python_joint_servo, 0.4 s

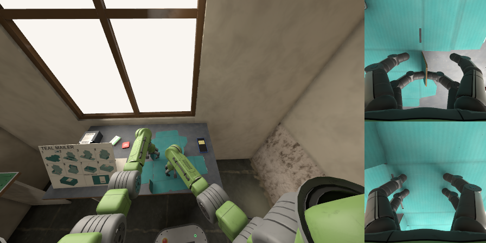R joints -25 -3 48 38 30 -99 -34, 473 -13 17, 1 0 -100, 1 100 0, 74, tips 19 -45 147, 18 45 146, -18 46 147, -18 -45 147. L joints -5 23 27 33 31 -100 -55, 597 152 50, 0 0 -100, 1 100 0, 81, tips 18 58 145, 18 -39 141, -18 -8 130, -18 8 130. Torso joints 798. Base. Camera 110 -12 868, 70 -10 -70, -14 -99 0
right.servo_j([-0.440, -0.058, 0.842, 0.660, 0.529, -1.727, -0.590])
right.gripper.move(0.074)
right.move_thumb(0.019, -0.045, 0.147)
right.move_index(0.018, 0.045, 0.146)
right.move_middle(-0.018, 0.046, 0.147)
right.move_ring(-0.018, -0.045, 0.147)
left.servo_j([-0.087, 0.409, 0.477, 0.570, 0.539, -1.750, -0.952])
left.gripper.move(0.081)
left.move_thumb(0.018, 0.058, 0.145)
left.move_index(0.018, -0.039, 0.141)
left.move_middle(-0.018, -0.008, 0.130)
left.move_ring(-0.018, 0.008, 0.130)
torso.move(0.798)
base.move(0.000, 0.000, 0.000)

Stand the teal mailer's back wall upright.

right.servo_j([-0.440, -0.038, 0.809, 0.642, 0.518, -1.700, -0.602])
right.gripper.move(0.084)
right.move_thumb(0.019, -0.046, 0.147)
right.move_index(0.018, 0.055, 0.146)
right.move_middle(-0.018, 0.049, 0.147)
right.move_ring(-0.018, -0.044, 0.148)
left.servo_j([-0.086, 0.423, 0.464, 0.560, 0.535, -1.741, -0.958])
left.gripper.move(0.089)
left.move_index(0.018, -0.047, 0.145)
left.move_middle(-0.018, 0.000, 0.126)
left.move_ring(-0.018, 0.001, 0.126)
torso.move(0.797)
